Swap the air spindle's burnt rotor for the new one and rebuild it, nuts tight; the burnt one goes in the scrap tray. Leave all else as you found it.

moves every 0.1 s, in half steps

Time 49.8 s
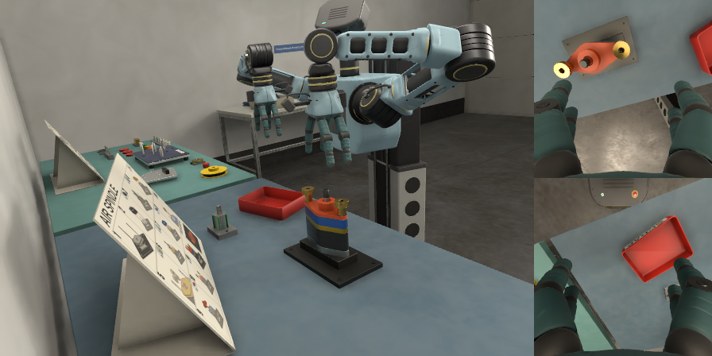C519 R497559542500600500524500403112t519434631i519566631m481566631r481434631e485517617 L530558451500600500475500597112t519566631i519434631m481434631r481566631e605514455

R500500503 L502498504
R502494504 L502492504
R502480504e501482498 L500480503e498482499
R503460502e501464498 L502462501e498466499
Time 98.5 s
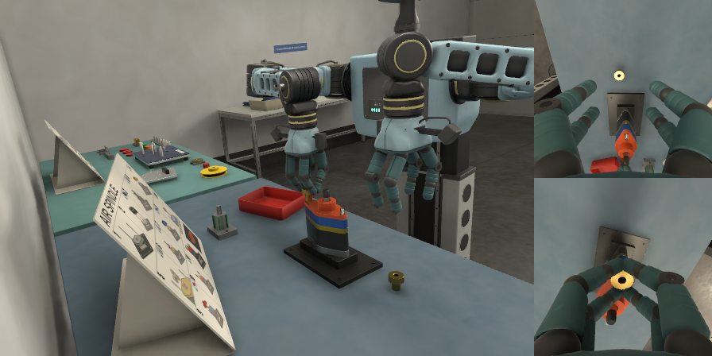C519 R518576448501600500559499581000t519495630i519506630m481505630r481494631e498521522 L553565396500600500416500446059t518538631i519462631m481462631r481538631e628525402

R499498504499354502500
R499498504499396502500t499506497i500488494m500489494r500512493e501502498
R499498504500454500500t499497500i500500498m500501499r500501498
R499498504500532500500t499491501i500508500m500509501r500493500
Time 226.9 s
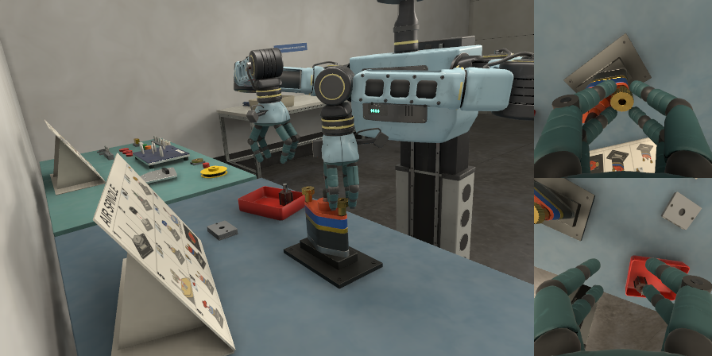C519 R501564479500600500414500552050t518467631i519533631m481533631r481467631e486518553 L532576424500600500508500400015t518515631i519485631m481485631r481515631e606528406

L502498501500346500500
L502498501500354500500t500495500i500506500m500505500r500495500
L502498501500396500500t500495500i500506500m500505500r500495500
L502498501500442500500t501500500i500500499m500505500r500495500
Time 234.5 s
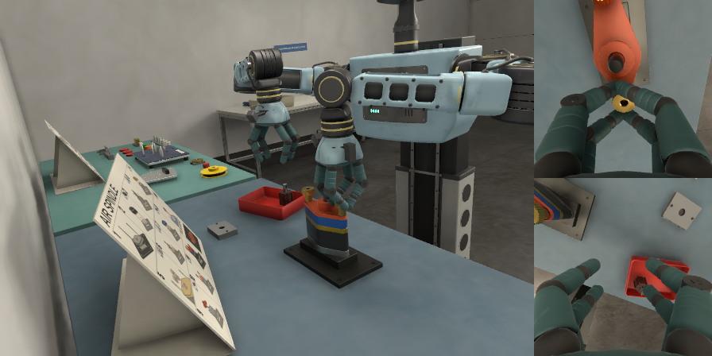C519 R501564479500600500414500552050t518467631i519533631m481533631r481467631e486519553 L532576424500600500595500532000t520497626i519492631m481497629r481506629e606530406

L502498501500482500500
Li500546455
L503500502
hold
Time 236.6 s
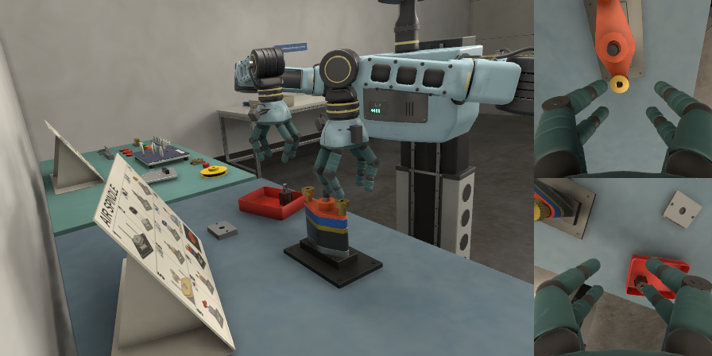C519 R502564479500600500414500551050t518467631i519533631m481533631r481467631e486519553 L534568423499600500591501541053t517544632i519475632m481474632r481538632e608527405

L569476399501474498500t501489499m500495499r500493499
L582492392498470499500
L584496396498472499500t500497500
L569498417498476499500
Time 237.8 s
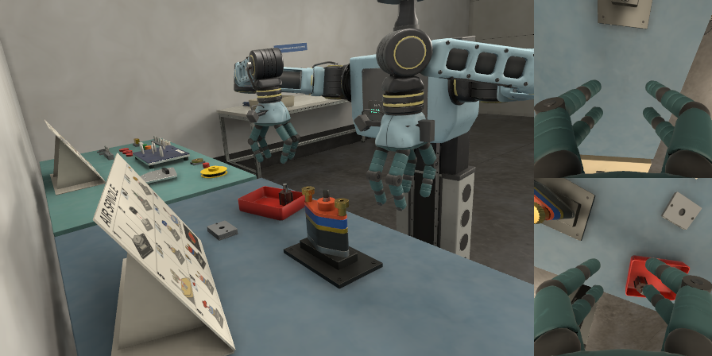C519 R501564479500600500414500552050t518467631i519533631m481533631r481467631e486519553 L553564396500600500579500562050t518533631i519467631m481467631r481534631e627527402

hold
hold
hold
hold
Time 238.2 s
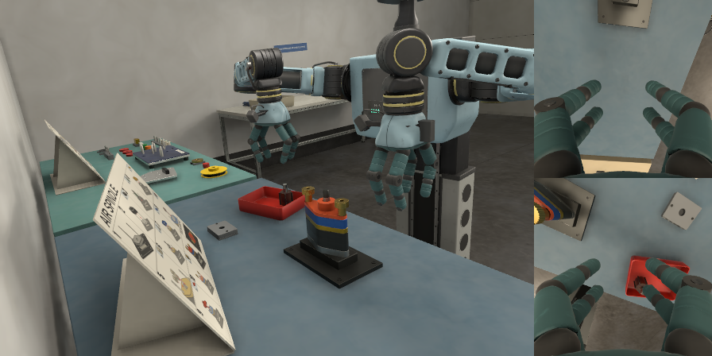C519 R501564479500600500414500552050t518467631i519533631m481533631r481467631e486519553 L553564396500600500579500562050t518533631i519467631m481467631r481534631e627527402

done
